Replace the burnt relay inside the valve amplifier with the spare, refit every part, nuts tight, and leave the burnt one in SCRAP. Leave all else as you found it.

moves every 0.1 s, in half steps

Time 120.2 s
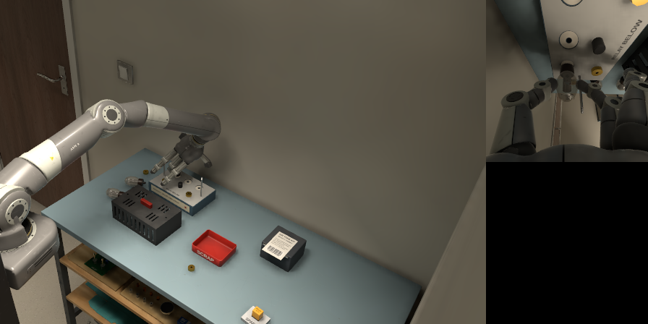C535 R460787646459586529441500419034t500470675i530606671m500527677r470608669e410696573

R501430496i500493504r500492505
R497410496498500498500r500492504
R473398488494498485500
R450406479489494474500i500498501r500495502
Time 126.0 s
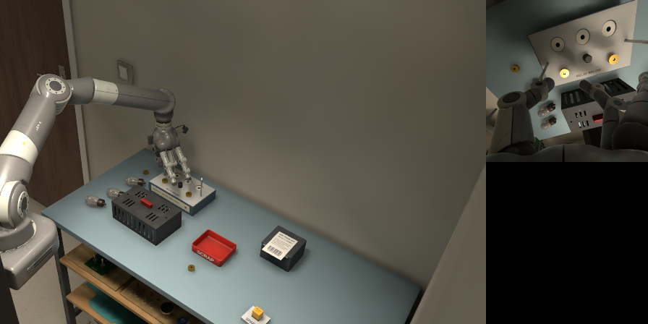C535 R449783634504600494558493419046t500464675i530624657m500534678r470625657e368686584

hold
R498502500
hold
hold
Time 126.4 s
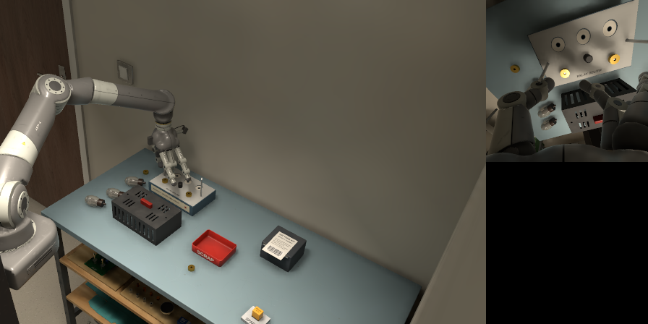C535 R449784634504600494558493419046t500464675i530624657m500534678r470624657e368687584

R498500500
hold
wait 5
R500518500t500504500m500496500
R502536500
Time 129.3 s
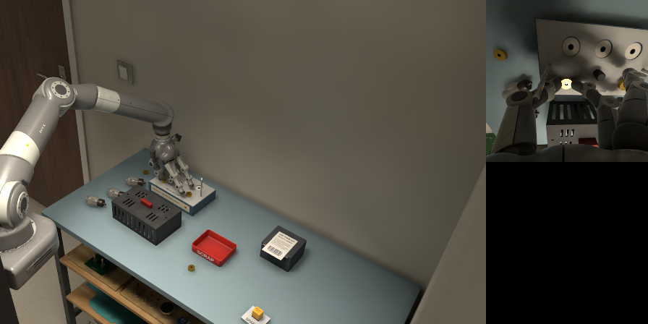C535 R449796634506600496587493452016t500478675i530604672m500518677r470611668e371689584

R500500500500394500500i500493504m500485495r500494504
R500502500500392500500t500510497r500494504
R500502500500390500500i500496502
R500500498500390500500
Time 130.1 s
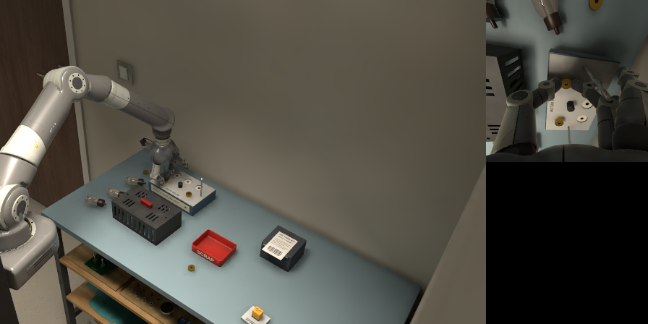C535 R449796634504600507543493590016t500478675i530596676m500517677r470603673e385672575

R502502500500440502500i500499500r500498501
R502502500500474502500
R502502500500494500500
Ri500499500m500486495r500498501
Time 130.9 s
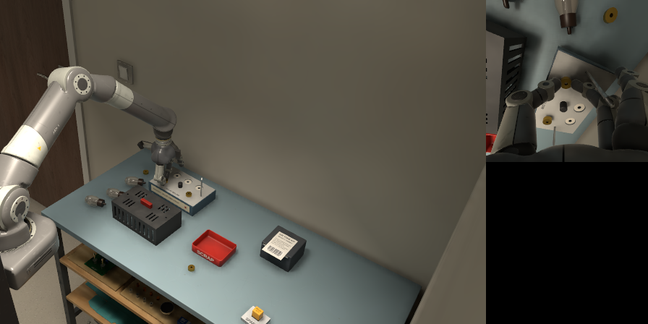C535 R449796634502600507529493596018t500476675i530595676m500518677r470601674e389671573

R500500500500552500500t500497500m500503500
R500502500500578500500t500497500m500504500
R500502500500596500500t500497500e452528526
R498500500500606500500t500497500m500502500
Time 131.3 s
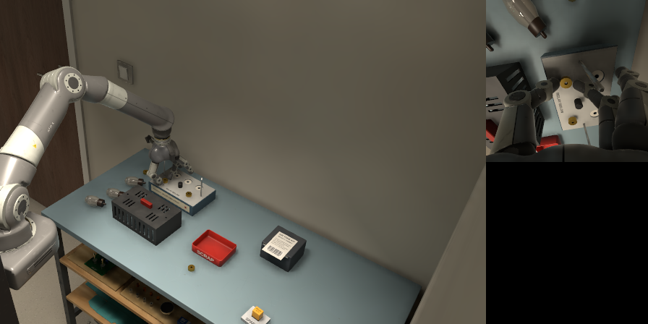C535 R449796634506600504579493560025t500473675i530595676m500521677r470602673e381674577

R498500502500608500500
R500500502500608500500t500499500i500508496m500502500r500507497
R500502500500608500500i500517491m500503500r500513492
R500502500500608500500i500518489r500513491e471550522
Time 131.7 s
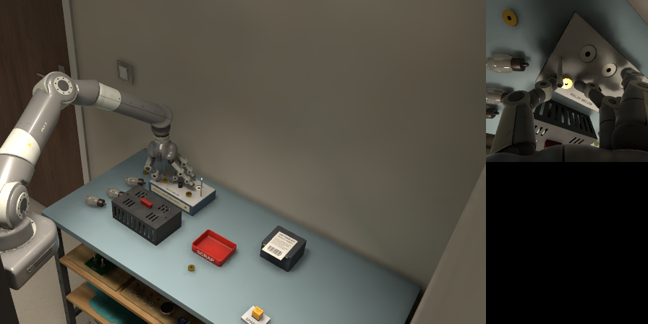C535 R449796634507600499598493481028t500472675i530607670m500524677r470611668e373683582

R500502502500606500500i500515490r500507495
R500502502500598500500i500511491m500502501
R502502500500586500500i500508494r500505496
R502502500500560500500i500505496r500505495
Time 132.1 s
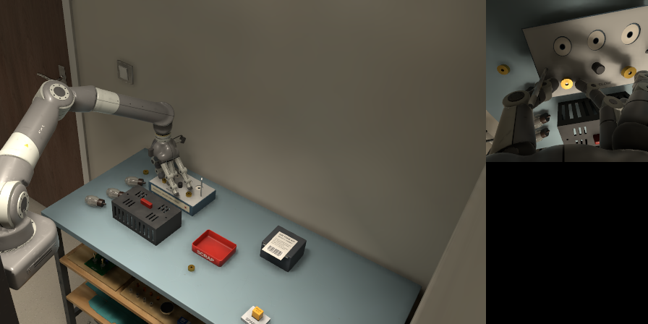C535 R449796634504600495562493422030t500472675i530622660m500526678r470617664e369692585

R500502498i500503498r500507494
R500502498500504500500t500499501i500501499
hold
hold
R500502500t500504500i500502498m500495500r500501499
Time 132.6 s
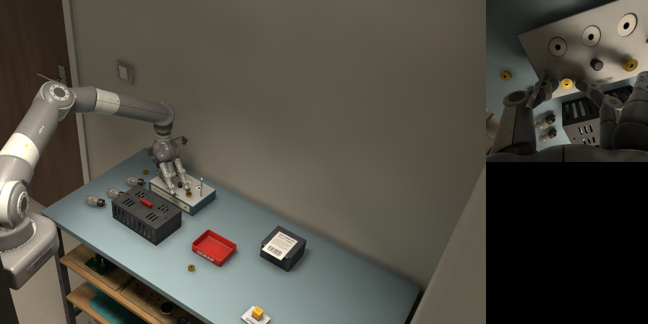C535 R449796634504600495558493419030t500472676i530623658m500526678r470624658e369693586

hold
Rt500505500m500495500
Rt500501500m500498499
Rt500503499i500498502m500494498r500498502
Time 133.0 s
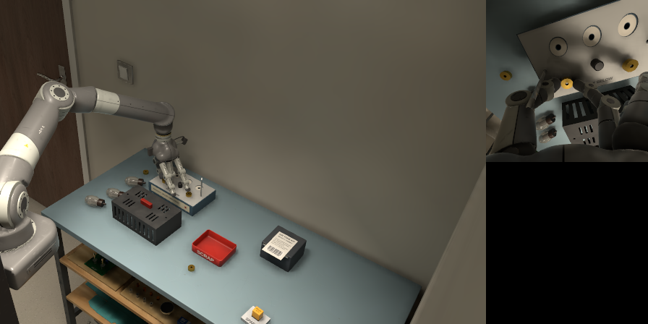C535 R448796634504600495558493419022t500476676i530625657m500521678r470624657e369693586

Rt500507498i500493506m500489496r500494505
Rt500509497i500493506m500485495r500493506
Ri500492506r500492506
R500500500500482500500i500492506r500492506
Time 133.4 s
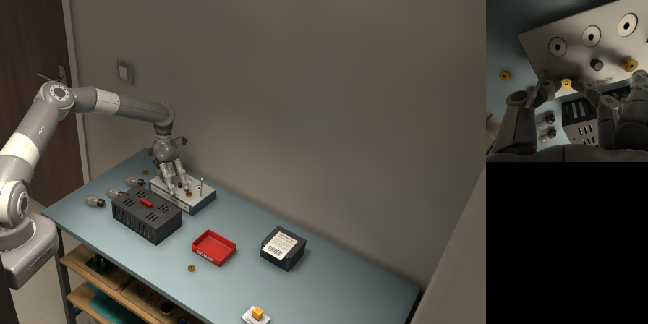C535 R449796634504600494560493420017t500478675i530616664m500518677r470616664e369693586

R500500500500450500500t500508498i500492506r500492506
R500500500500422500500i500492505r500492505e501474492
R500500500500404500500i500492505r500492505
R500502500500394500500t500508497i500492505r500492505
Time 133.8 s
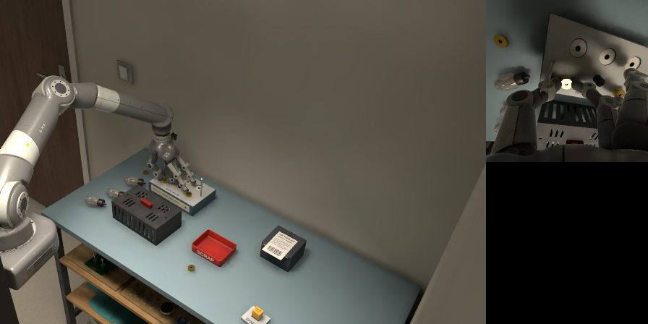C535 R449796634506600498595493470017t500478675i530606671m500518677r470606671e371687584

R500502500500390500500i500492505r500492505
R500500500500390500500
R500500500500390500500
R500502500500390500500
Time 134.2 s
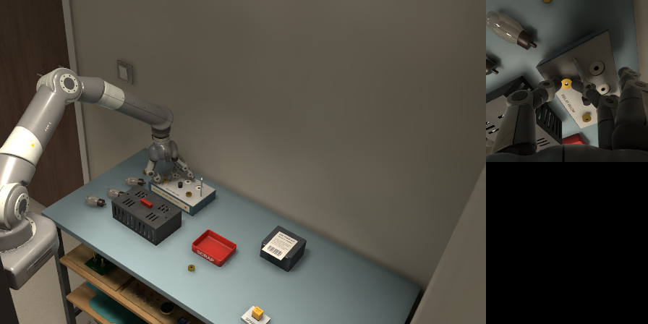C535 R449796634506600503585493552017t500478675i530600675m500518677r470600675e378677579

R500500500500392500500e541470477
R500500500500398500500
R500502500500412500500
R500502500500440500500
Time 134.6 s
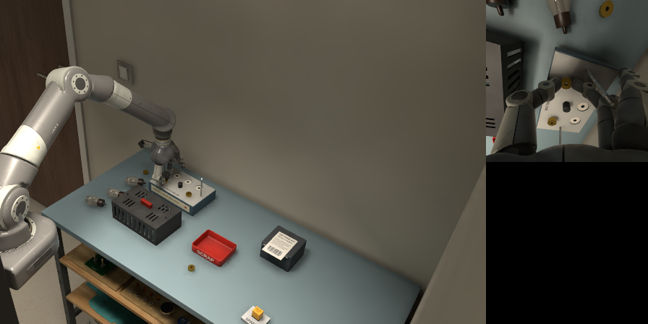C535 R449796634503600507530493595017t500478675i530599675m500518677r470599675e387671574

R500500500500474502500
hold
hold
hold
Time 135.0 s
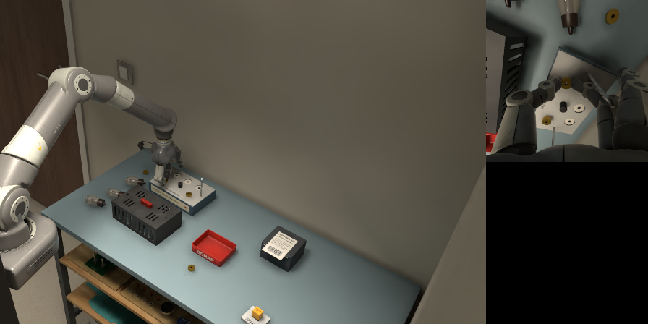C535 R449796634501600507525493597017t500478675i530599675m500518677r470599675e389671573

R500500500500504500500t500504499m500494498
R500500500500512500500t500499500m500499500
R500500500500538500500t500498500m500501500
R500500500500566500500t500497500m500503500
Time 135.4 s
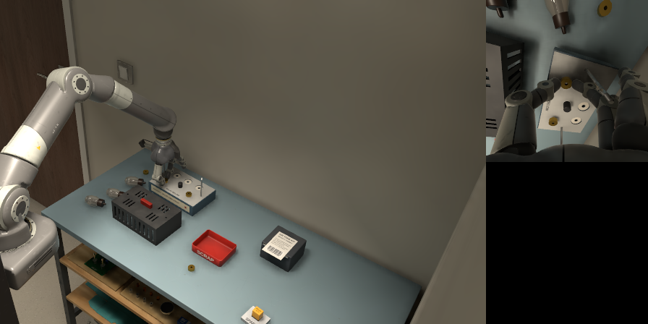C535 R449796634503600506544493590020t500476675i530599675m500519677r470599675e387671574

R500500500500588500500t500496500m500504500e452522524
R500500500500602500500t500497500
R498502502500606498500t500499500
R500502500500608498500t500499500i500512493m500503500r500512492
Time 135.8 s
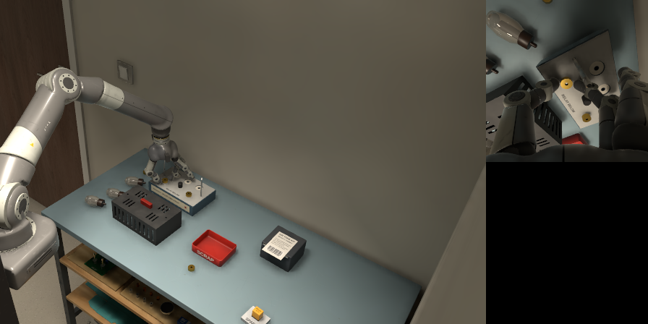C535 R448796634507600503594493533026t500473675i530600675m500523678r470600675e377677579

R500500500500608500500i500514491r500514491
R500502502500608500500i500512492r500514491
R500502502500608500500i500511492r500512491
R500502500500604500500i500510492r500509493e480550517
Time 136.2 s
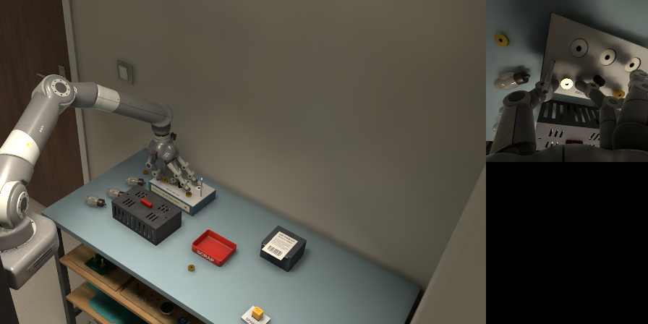C535 R448796634506600497588493453029t500473675i530617664m500525678r470617663e371686584

R502502500500592500500r500507495
R500502500500574500500t500499501i500505496r500505496
R500502500500542500500r500502498
Rt500498501
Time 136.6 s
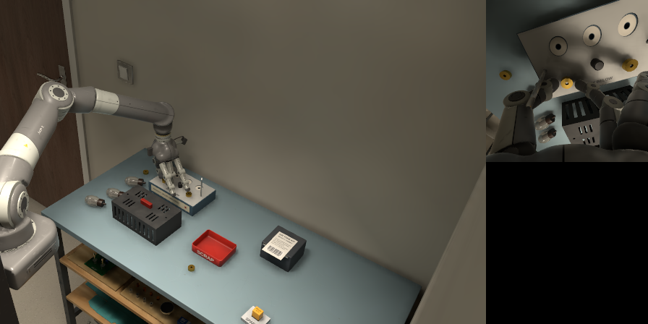C535 R448796634504600494558493419029t500473676i530623658m500525678r470622659e369693586

hold
R502502500
Rt500503501i500501499m500497501r500502498
Rt500504500m500496500
Rt500505500m500496500
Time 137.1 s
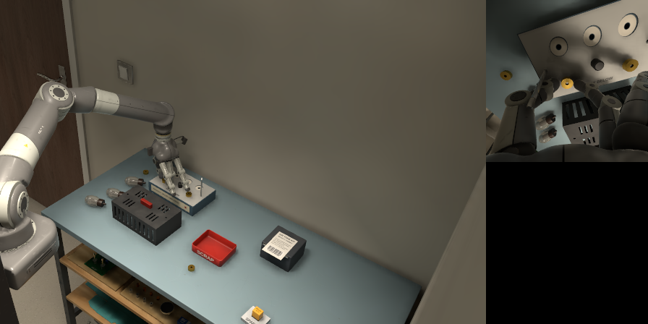C535 R448796634504600495558493419024t500475676i530623659m500522678r470624657e369693586

Rt500503499m500497499
Rt500505499i500499500m500493498r500497503
Rt500508497i500496503m500488496r500495505
R500502498500494500500t500509497i500493506m500486495r500492506
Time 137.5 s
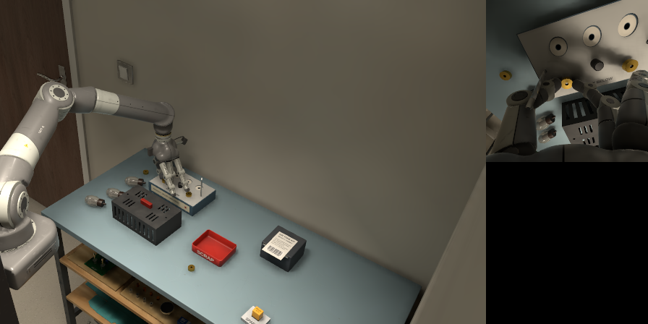C535 R449796634504600495559493419018t500478675i530616664m500519677r470621660e369693586

R500502500500468500500i500494505r500492506
R500500500500436500500t500509497i500495504r500492506
R500500498500412500500i500495503r500492505
R500500500500396498500r500492505e510460487
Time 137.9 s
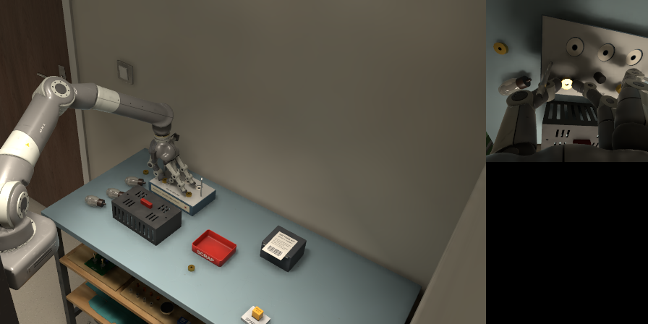C535 R448796634506600498592494460017t500478675i530608671m500519677r470610668e371688584

R500500500500390498500i500499501r500492505
R500500500498390500500r500492505
R500500500498390500500r500492505
R500500500500390500500i500502498r500491504
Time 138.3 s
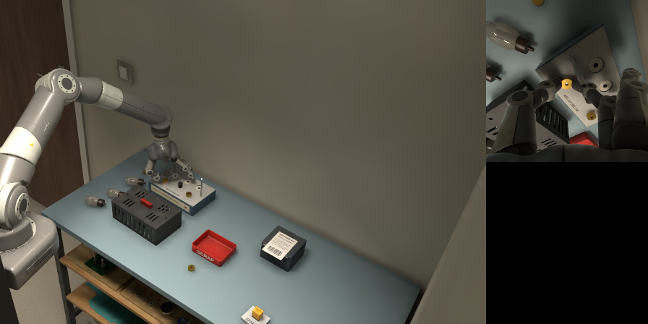C535 R448796634507600503590493543017t500478675i530607671m500519677r470601673e376678580

R500500500500390500500e544466475
R502500500500394502500r500495502
R500502502500406502500
R500500502500424500500
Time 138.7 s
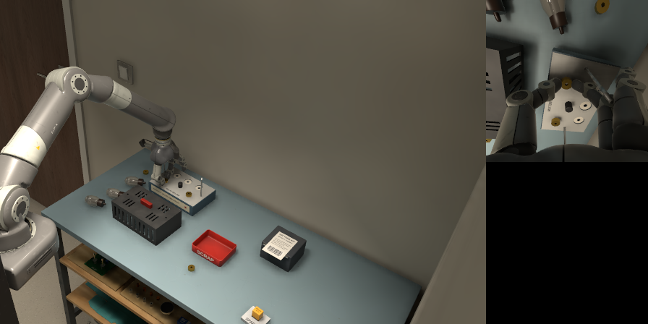C535 R448796634503600506536493593017t500478675i530602674m500519677r470595676e386672575

R500500502500458500500
R500502502500486500500
hold
hold
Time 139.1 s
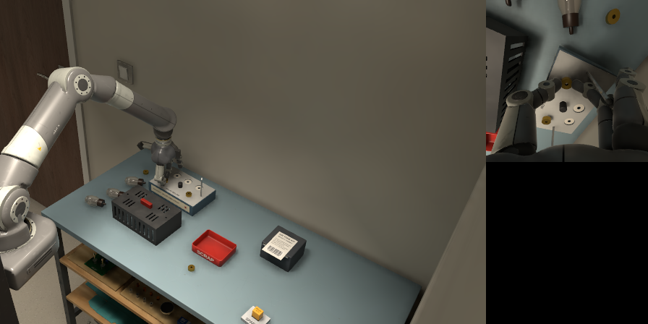C535 R448796634502600507523493597017t500478675i530602674m500519677r470595676e389671573

R500500502502506500500t500507498i500505497m500491497
R500500502500514500500t500502499i500502499m500497499
R500500502500540500500t500499500i500501500m500501500e476510513
R500500500500568500500t500498500i500499500m500502500
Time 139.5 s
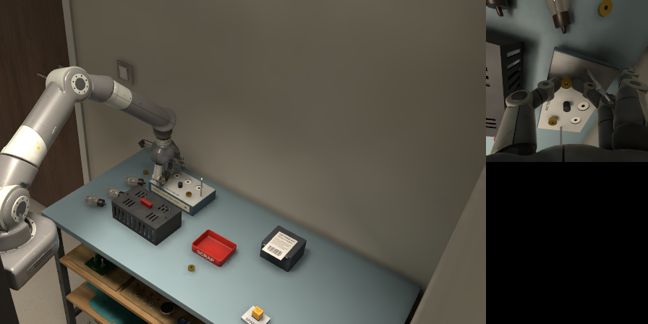C535 R449796634503600506543493590020t500476675i530602674m500519677r470595676e387672574

R498500500500590500500t500497500m500504500
R500502500500602500500i500497502
R500502500500608500500t500498500i500501500m500503500r500506498
R500500500500608500500t500498500i500504498r500507497e454540526
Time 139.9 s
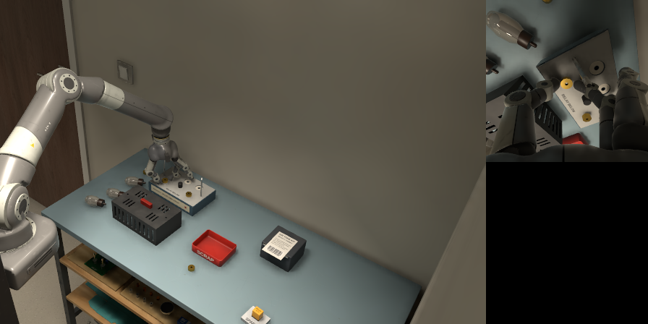C535 R449796634506600502594493533026t500474675i530602674m500523677r470598675e378677579

R500500502500608500500i500506496
R500502502500608500500i500513491m500502501r500513492
R500502500500608500500t500499500i500510493r500516490
R500502500500604500500i500516488r500515490
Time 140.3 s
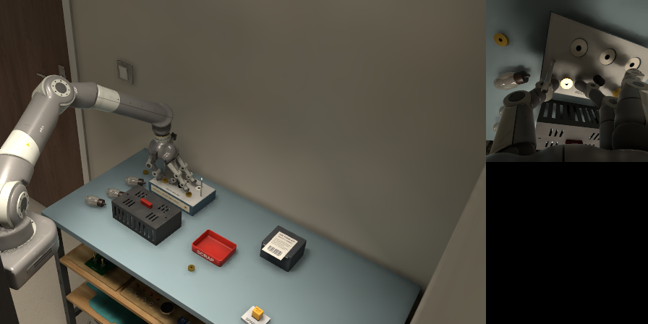C535 R448796634506600497588493453029t500473675i530611668m500525678r470613666e371687584

R500502502500592498500r500511492e486544514
R500502500500574500500m500501500r500507494
R500502500500542500500t500499501i500505495
Rt500498501
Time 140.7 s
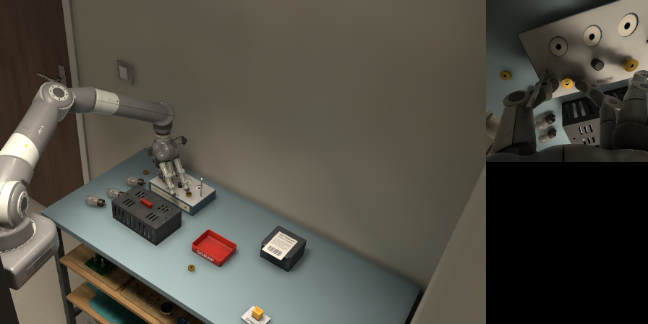C535 R448796634504600494558493419029t500473675i530619662m500526678r470621659e369694586

Ri500503497
Ri500505496
Rt500503500i500507494m500496500r500503498
Rt500504500m500495500
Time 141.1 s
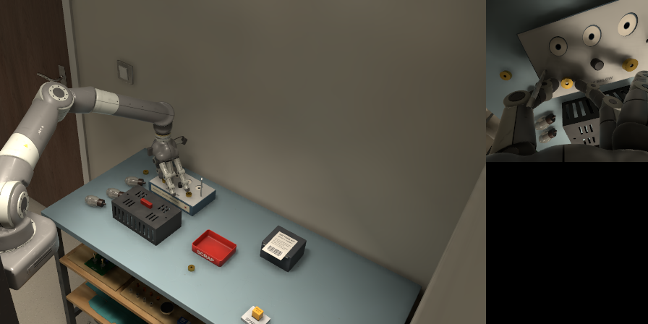C535 R448796634504600494558493419027t500473676i530622659m500524678r470624657e369694586

Rt500505500
Rt500501500m500499500
Rt500502499i500500499m500495498r500498502
Rt500505498i500497503m500490497r500494505
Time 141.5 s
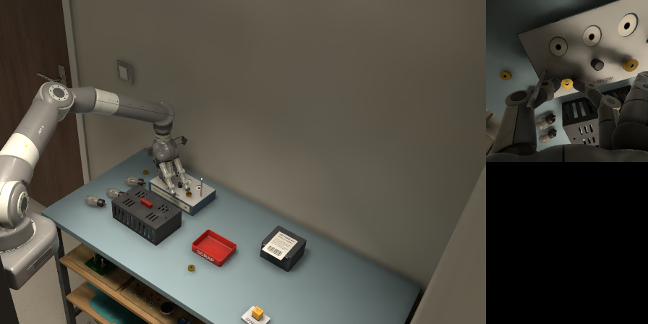C535 R448796634504600494558493419021t500476675i530622660m500521677r470624658e369694586

R500502498500494500500t500508497i500493506m500486495r500493506
R500500500500468500500i500492506r500492506
R500500500500436500500t500508498i500491507m500488496r500492506
R500500500500410500500i500493505r500492506
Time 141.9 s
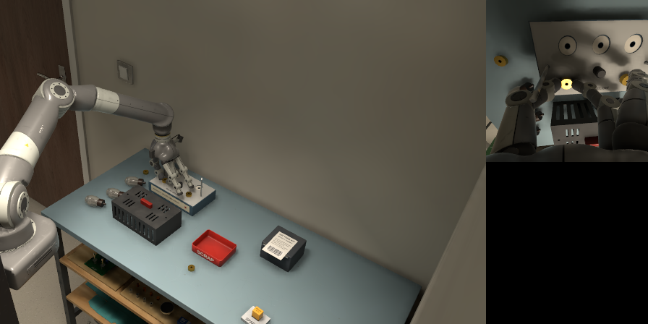C535 R449796634506600496582493443018t500477675i530613667m500519677r470614665e370690585

R500500500500396500500i500493505r500492505e510462487
R500500500500392500500i500496503r500492505
R500500500500390500500i500497502m500488496r500492505
R500500500500390500500i500499500r500492505
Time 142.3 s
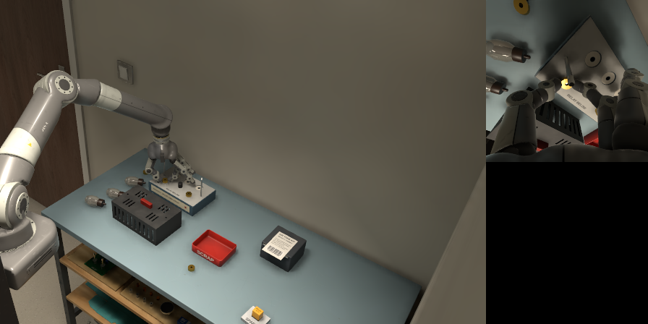C535 R449796634507600502597493523018t500478675i530607671m500519677r470604672e374681581

R500500500500390500500r500492504
R498502502500390500500
R498502502500394500500
R500500500500406500500r500496501e539480481
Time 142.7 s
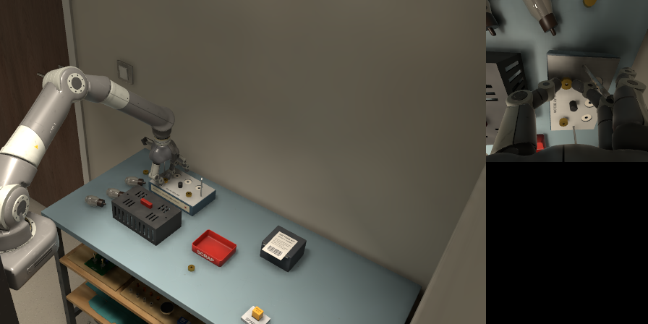C535 R448796634504600506550493586018t500478675i530602674m500519677r470597675e384673576

R500500500500424500500
R498502502500458500500
R500500502500486500500
R500500500
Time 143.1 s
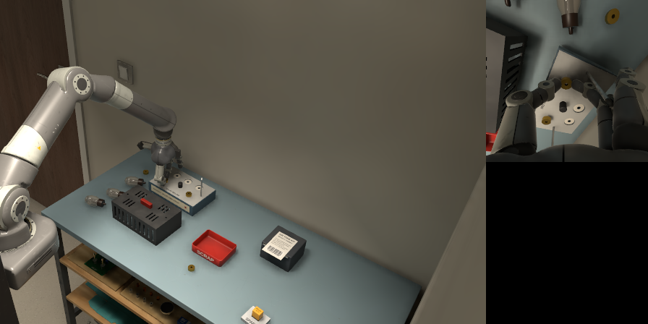C535 R448796634502600507524493597018t500477675i530602674m500518677r470594676e388671574

hold
Rt500506498i500505497m500491497
R500500500500506502500t500502499i500502499m500497499
R500500500500514502500t500499500i500501500m500501500
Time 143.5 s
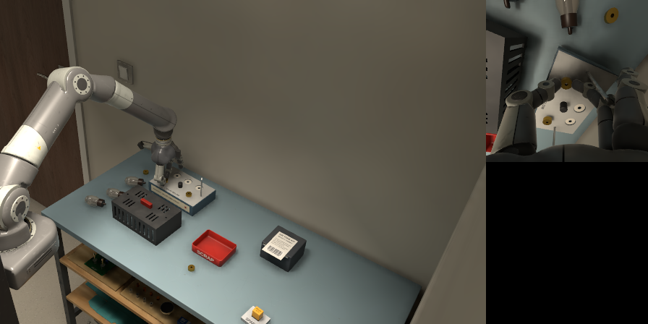C535 R448796634502600507527493596019t500477675i530603674m500519677r470594676e388671574

R500500500500538500500t500498500i500499500m500502500
R500500500500564498500t500497500m500503500
R498500500500588500500t500497500i500497502m500503500
R500500500500602500500t500497500i500501500m500503500r500506498
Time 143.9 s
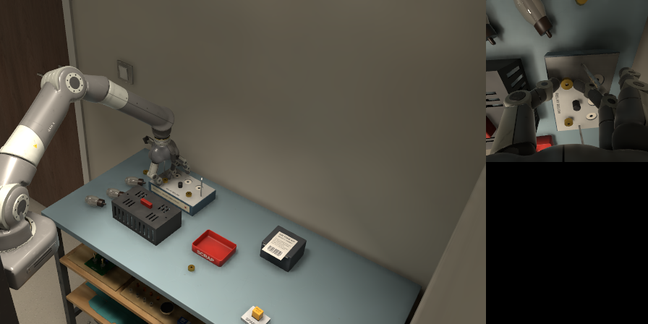C535 R448796634505600505573493568025t500474675i530601674m500522677r470594676e382673577

R502500500500606500500i500510494m500503500r500513494e450538528
R500502500500608500500i500511493r500516491
R500502502500608498500i500515489m500502500r500516490
R500502500500608500500i500511492r500514490
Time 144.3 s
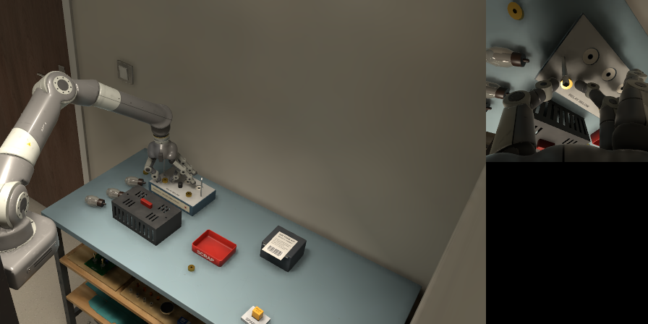C535 R448796634507600500599493492029t500473675i530613667m500525677r470613666e373682582

R500502500500608500500i500509492
R502502502500604500500t500499501i500506495r500505496
R500502502500592500500i500505496r500504497
R500502500500574500500e491534509
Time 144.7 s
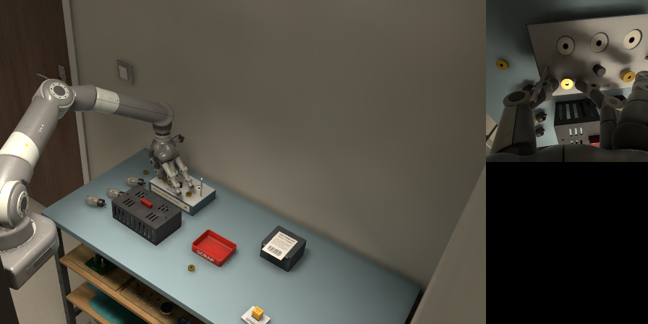C535 R448796634505600495567493426030t500472676i530622659m500525677r470621660e369691585

R500502498500542500500
hold
Rt500499500
hold
R502502500t500504500i500502498m500497500r500503498
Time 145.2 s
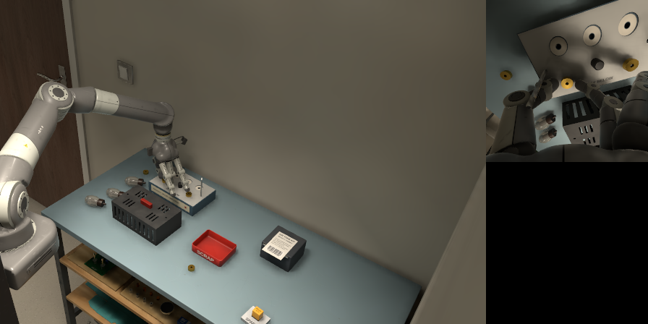C535 R448796634504600495558494419030t500472676i530622659m500525677r470622659e369694586

R502502500498500500500
R502502498t500504500m500497500
Rt500504500m500496501
Rt500501500m500499500
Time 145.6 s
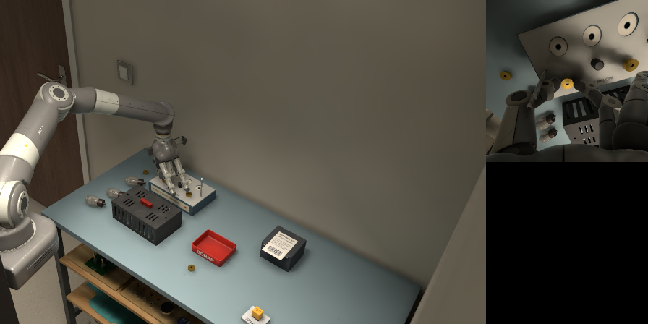C535 R448796634504600494558493419022t500477676i530622660m500522678r470625657e369694586

Rt500505499i500501499m500493498r500498502
Rt500508497i500497503m500488495r500494506
Rt500510497i500493506m500487495r500492507
R500502500500494500500i500491507m500487496r500492506
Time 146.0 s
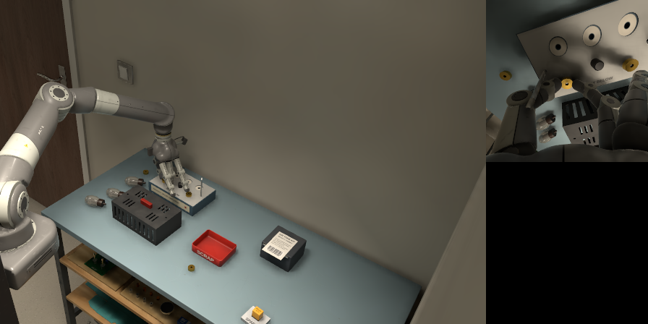C535 R448796634504600494558493419018t500478675i530617664m500520677r470619662e369694586

R500500500500466500500i500492506m500488496r500492506
R502500498500436500500i500494504r500492506
R502500498500412500500i500495503r500492505
R500500498500396498500i500495503r500492505e510458487
